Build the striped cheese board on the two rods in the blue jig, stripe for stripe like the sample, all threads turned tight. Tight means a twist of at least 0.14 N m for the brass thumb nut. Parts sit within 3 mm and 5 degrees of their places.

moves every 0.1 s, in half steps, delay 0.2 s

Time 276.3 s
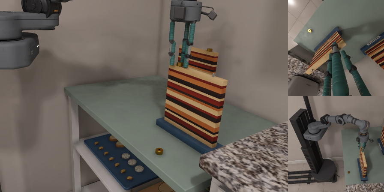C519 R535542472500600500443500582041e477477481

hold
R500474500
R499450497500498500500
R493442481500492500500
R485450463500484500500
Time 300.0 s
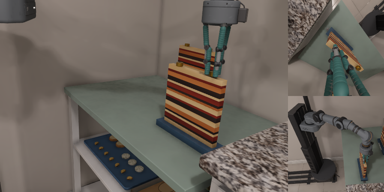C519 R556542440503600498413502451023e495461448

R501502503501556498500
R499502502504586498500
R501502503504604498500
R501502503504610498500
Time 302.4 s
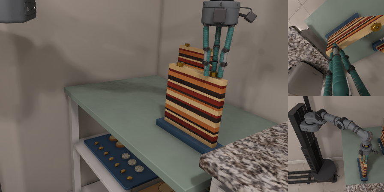C519 R556542441503600499424503565030e495464451

R500500500497390501500
R500498500496392502500
R500500500496392502500
R501500498496392502500
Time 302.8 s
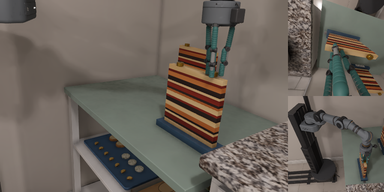C519 R556542440504600498401503487030e495461449

R500500500496392502500
R499500502496392502500
R500500500496392502500
R500500500496390502500
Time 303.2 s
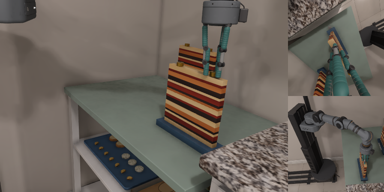C519 R556542440504600498442500418030e495461448

R500500500496390502500
R500500500496392502500
R500500500498392503500
R500500500498392503500
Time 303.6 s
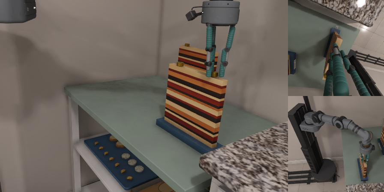C519 R556542440504600497522496402030e495459447

R500500500496392502500
R500500500496392502500
R498500499496392502500
R499500502496390502500
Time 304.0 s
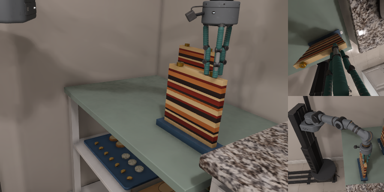C519 R556542440504600498587495450030e495460446

R499500502496390502500
R500500500497392501500
R500500500497394501500
R500500500497424501500
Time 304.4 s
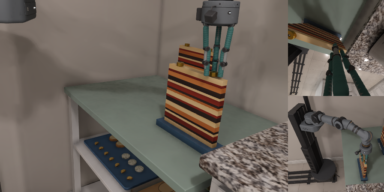C519 R556542440504600499595497531030e495461446

R500500500497468501500
hold
R500500500500500500492
hold
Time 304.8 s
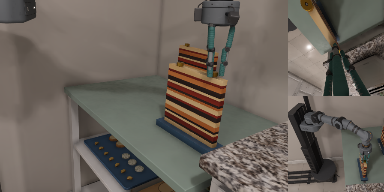C519 R556542440504600499565498576030e494460446

hold
hold
R500500500500502500497
hold
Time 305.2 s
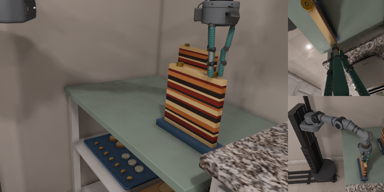C519 R556542440504600499565498576023e494460446

hold
R500500500501532498500
R500500500503576499500
R500500500504600498500e502506497
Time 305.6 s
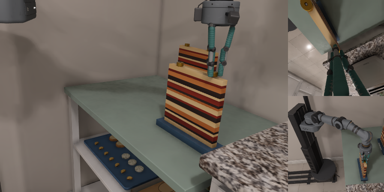C519 R556542440504600499565498576023e494460446

R502500501504606498500
R500500500504608498500
R500500500504608498500
R502500501504608498500
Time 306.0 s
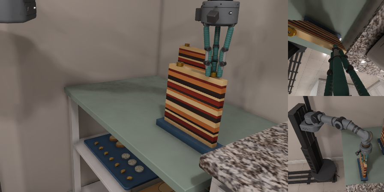C519 R556542440504600498598496518023e494460446

R502500501505606496500
R500500500505606496500
R498500499504608498500
R500502500506608499500
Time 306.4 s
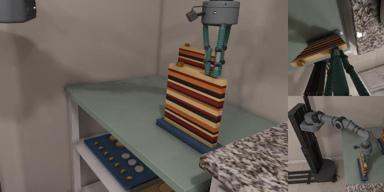C519 R556542440505600498580495440023e494459446

R502502501506606499500
R501502503504606498500
R499502502504608498500
R499502502504608498500
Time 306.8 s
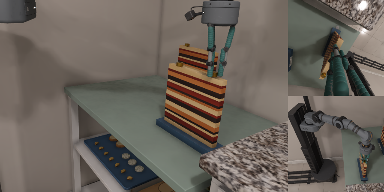C519 R556542440504600498511497401023e495460447

R501502503504606498500e501508498
R501502503504606498500
R501502503506608499500
R501502503504608498500
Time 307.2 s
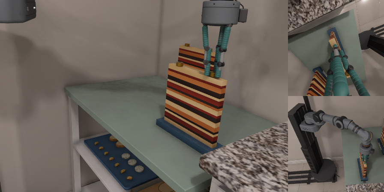C519 R556542440504600497435500424023e495460448

R501502503504606498500
R501502503505606496500
R501502503505608496500
R501502503504608498500
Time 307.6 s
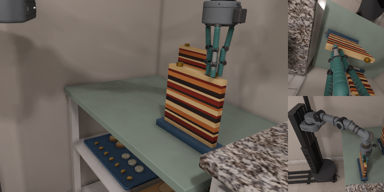C519 R556542440503600498400503496023e495463449

R501502503504606498500
R501502503504606498500
R499502502504606498500
R499500502503574499500
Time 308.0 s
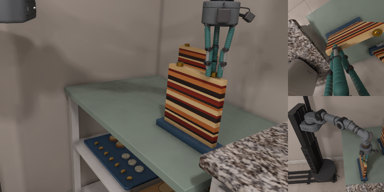C519 R556542440504600499429504570023e495464451

R501500503502530501500
R502500501502506501500
hold
hold
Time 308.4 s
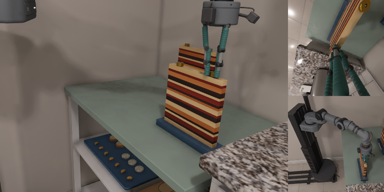C519 R556542440504600498475502597023e495466452

hold
R499500502500500500508
hold
hold
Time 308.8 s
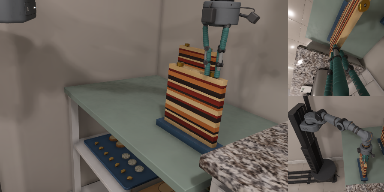C519 R556542440503600499475502597023e495467451

hold
R500500496500482500500
R500500496498442499500
R500500500497408501500
